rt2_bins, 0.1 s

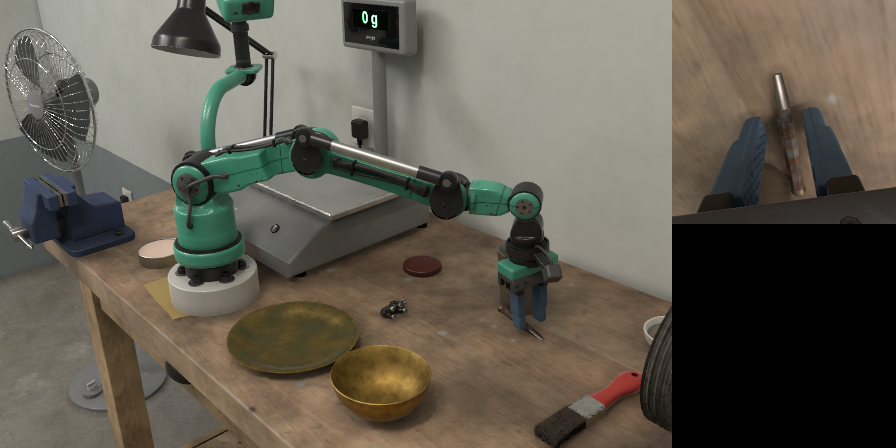R 489 -102 28, 8 3 -100, -85 -52 -8, 24. Camera 346 -1017 571, -12 91 -40, 99 11 -5

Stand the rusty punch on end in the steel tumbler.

0 128 128 126 128 128 128 174
